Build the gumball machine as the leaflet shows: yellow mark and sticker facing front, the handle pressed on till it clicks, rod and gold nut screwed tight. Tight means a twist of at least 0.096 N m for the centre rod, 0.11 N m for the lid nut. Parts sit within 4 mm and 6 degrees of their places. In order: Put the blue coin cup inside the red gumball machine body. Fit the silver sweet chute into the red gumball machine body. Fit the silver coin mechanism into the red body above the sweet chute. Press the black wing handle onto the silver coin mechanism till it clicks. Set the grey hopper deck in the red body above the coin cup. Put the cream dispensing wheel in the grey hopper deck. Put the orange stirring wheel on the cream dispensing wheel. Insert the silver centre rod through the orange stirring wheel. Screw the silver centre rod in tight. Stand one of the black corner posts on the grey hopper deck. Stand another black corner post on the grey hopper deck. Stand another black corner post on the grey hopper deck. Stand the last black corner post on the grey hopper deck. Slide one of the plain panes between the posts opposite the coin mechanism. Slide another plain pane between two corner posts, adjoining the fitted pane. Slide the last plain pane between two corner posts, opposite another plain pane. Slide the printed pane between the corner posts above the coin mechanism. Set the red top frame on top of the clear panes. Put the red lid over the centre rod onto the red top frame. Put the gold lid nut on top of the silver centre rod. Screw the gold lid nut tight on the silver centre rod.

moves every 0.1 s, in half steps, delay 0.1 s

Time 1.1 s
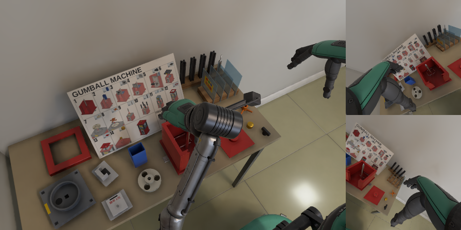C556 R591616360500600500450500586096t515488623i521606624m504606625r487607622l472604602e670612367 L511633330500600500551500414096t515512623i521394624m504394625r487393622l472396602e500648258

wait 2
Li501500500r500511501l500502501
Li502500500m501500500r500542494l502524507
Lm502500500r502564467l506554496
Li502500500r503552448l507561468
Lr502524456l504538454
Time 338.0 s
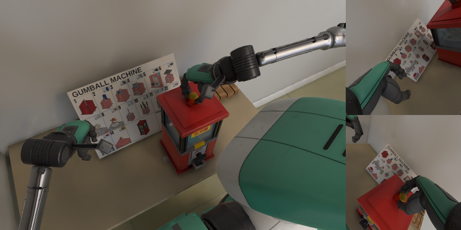C556 R518640363496600500433497574020t516531624i524566626m506566625r490541561l479540555e620589367 L445650326500600501509501400039t514480624i524426626m507426626r490460566l479461559e443632223

R503498500501610499500i499497499r500501499l500501499
R503498500500608497500t499502499
R503498500501608499500r500501501l500500501e403472458
R503496500500608500500t499506499i499495499m500497499e410482457
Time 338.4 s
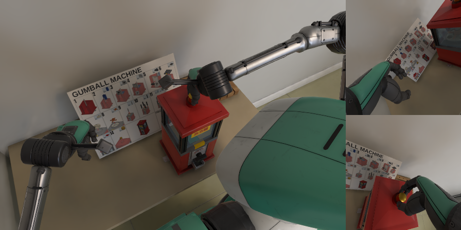C556 R518640363497600502505498600022t516529624i524566625m506565625r490541559l478541553e599581361 L445651326500600501509501400039t514480624i524426626m507426626r490460566l479461559e443632223

R503496500500600500500t499509498i499494499r500501499l500500499
R500498500500564500500t500511497r500501498
R501498501l501501498
Rt502507499i499496499m500499500r499501498l500501499
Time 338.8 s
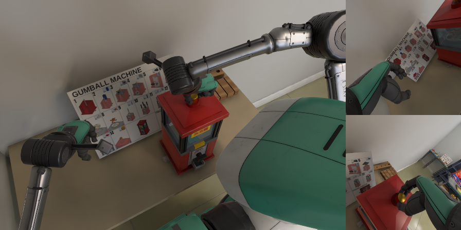C556 R518640363499600503566498575021t514529624i524565626m506564625r490542558l478541553e584579355 L445650326500600501509501400039t514480624i524426626m507426626r490460566l479461559e443632223

Rt503505499i500497499m500500501r499500500
Rt502504499i500498499r500500501l500500501
R500498503497494500500t500502500i500499500m500500499l501500501
R499498504496486499500t499500499i500501500m500500499r501500500l501500500
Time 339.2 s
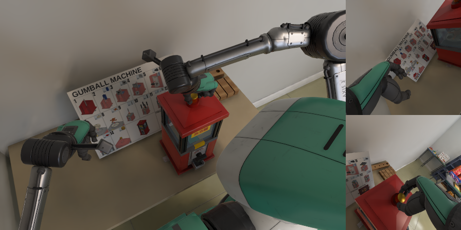C556 R518640363500600503567498575022t514528625i524565625m506564625r490542558l478541552e584579355 L445650326500600501509501400039t514480624i524426626m507426626r490460566l479461559e443632223

R499498504496472499500i500501500m500502499
R499500501499454499500t500499499i500502500m500503500e530496507
R503500500500426500500t500498500i500503500m500503500
R503500497500404500500t500497500i500504500m500504500
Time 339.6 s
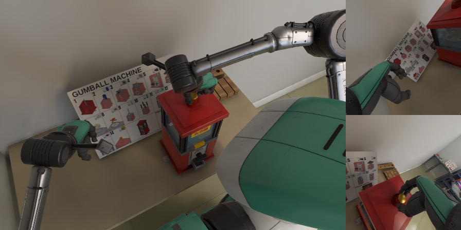C556 R518640364500600501551499586025t514526624i524566625m506565624r491542558l479541552e587579356 L445650326500600501509501400039t514480624i524426626m507426626r490460566l479461559e443632223

R503500500499392501500e593522540
R501500499499390501500i500503500r499499502l500499502
R501498499499388501500t501500500m500501501r499500503l500500503
R500500500499388501500i499501500m500501501r499500504l500498505e596564543
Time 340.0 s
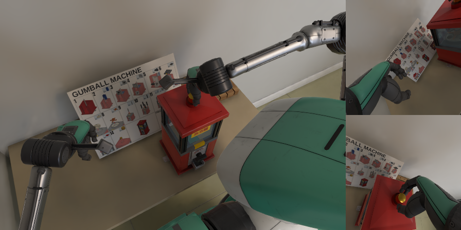C556 R518640364500600501480499598031t513523624i524570625m506569624r491542558l479541553e605583364 L445650326500600501509501400039t514480624i524426626m507426626r490460566l479461559e443632223

R500500500499388501500r500500504
R501500499499390501500r500500502
R501500499499390501500r500500502l500500502e552574530
R501500501497388503500r500500502
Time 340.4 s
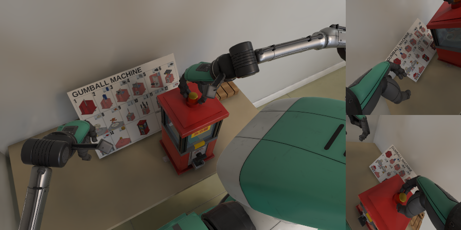C556 R518640363500600501415499553032t514523624i523571625m506570625r490542563l478539557e622598372 L445650326500600501509501400039t514480624i524426626m507426626r490460566l479461559e443632223

R499500501497388503500
R499500501497390503500r500499501l501500501e480554528
R499500501499390501500r500499501
R499498499499388501500
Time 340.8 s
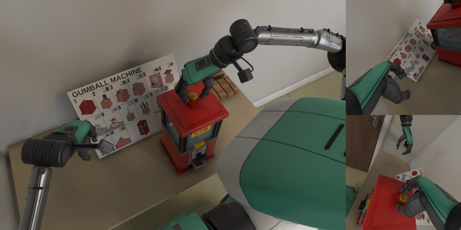C556 R518640364499600501403499477032t514523624i523571625m506570625r490542565l478539559e623611378 L445650326500600501509501400039t514480624i524426626m507426626r490460566l479461559e443632223

R499500499499386499500r500499501e415528522
R499500499499386499500
R499498499499388499500e395510505
R499498499499396499500t501500500
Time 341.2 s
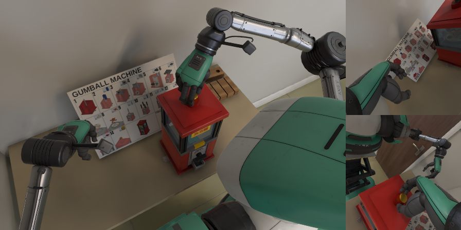C556 R518640364498600501449500414032t514523624i523571625m506570625r490540566l479539559e607617383 L445650326500600501509501400039t514480624i524426626m507426626r490460566l479461559e443632223

R499498499499432499500
hold
hold
hold
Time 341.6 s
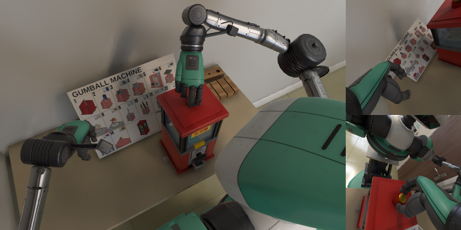C556 R518640364498600499497499400032t515523624i523571625m506570625r490540566l479539560e593618382 L445650326500600501509501400039t514480624i524426626m507426626r490460566l479461559e443632223

hold
hold
R499500499500504497500t500504500i500495500m500495500
R499500499500514497500
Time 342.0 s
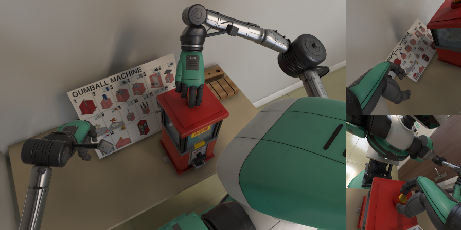C556 R518640364498600499497499400032t515523624i523571625m506570625r490540566l479539560e593618382 L445650326500600501509501400039t514480624i524426626m507426626r490460566l479461559e443632223

R500500500499528499500i500495500m500495500
R503500500500544500500i500499500m500499500e542492503
R501500499500566500500t501510498i500496499m500496498r500500498l500500498
R501500499501586501500t502518495i499492497m499492496r500500497
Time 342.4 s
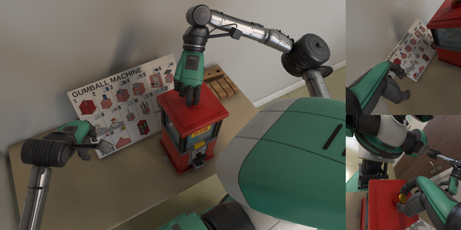C556 R518640364500600499478499403025t515526624i523566625m506565626r490540566l479539560e598618383 L445650326500600501509501400039t514480624i524426626m507426626r490460566l479461559e443632223

R501500499500602500500t502519494i499492497m499491496l501500497e593486492 Le500502500
R501500499500610500500t502519495i499492498m499490497r500500497
R501498499499612501500t502518495r500500497l501501498e585466475
R501498499499614501500t502517495m500490497l500500498
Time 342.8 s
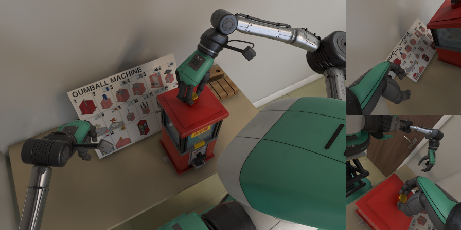C556 R518640364500600500421500439020t515529624i523563624m506565625r490540563l479539557e615614381 L445650326500600501509501400039t514480624i524426626m507426626r490460566l479461559e443632223

R501500499500614500500t502515496i499493498m500491497r500500497l500500498
R501500499500614500500t501511497i499495499m500493498l500500498e521442468
R501500499501614499500t501509498i499496499m500494498r500501497l500501498
R500500500501614499500t501507498i499497499m500495498l500501498e466422466
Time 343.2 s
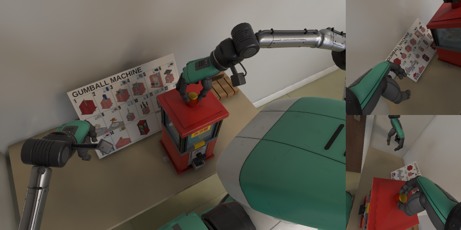C556 R518640364499600499401499516020t515530624i524564625m506565625r490540560l479540554e625605375 L445650326500600501509501400039t514480624i524426626m507426626r490460566l479461559e443632223

R500500500503614500500t501505499m501496498r500501498l500501498
R500498500504614499500t501504499i500497499r500501498e424418457
R500498500503614497500m500495499l500501499
R501498501503614497500t500506498m500494498r499501499e400436450
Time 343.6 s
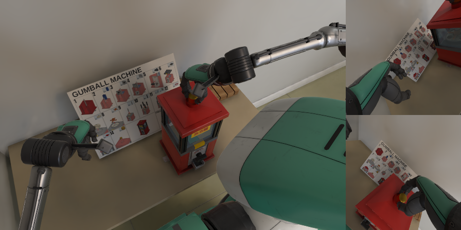C556 R517640364498600499443500582021t515529624i524564625m506566625r490541557l478541552e615589368 L445650326500600501509501400039t514480624i524426626m507426626r490460566l479461559e443632223

R501498501503614497500t500508498i499496499r499502499
R500498500503614497500t500509498i499495499m500494498e397466453
R500498500501614499500t500510498
R500498500501606499500
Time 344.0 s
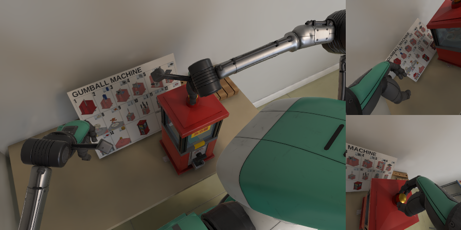C556 R517640364499600500521500598021t515528624i524564625m507564625r490543556l478542551e595579358 L445650326500600501509501400039t514480624i524426626m507426626r490460566l479461559e443632223

R500498500501568499500
Rt501508498i499497499m500496499
Rt502506498
Rt502505499i499498499m500497499r500500501
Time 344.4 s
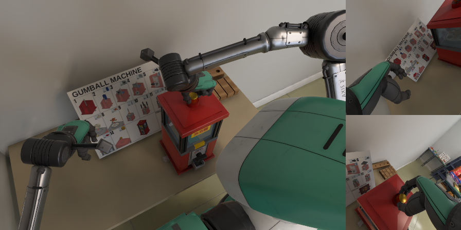C556 R517640364500600501566499575021t514528624i524563625m507565625r490543556l478542551e583579354 L445650326500600501509501400039t514480624i524426626m507426626r490460566l479461559e443632223

R501498499500500500500l501499501
Rm500497499r500499502e501494493
Rt501507499m500496499
hold
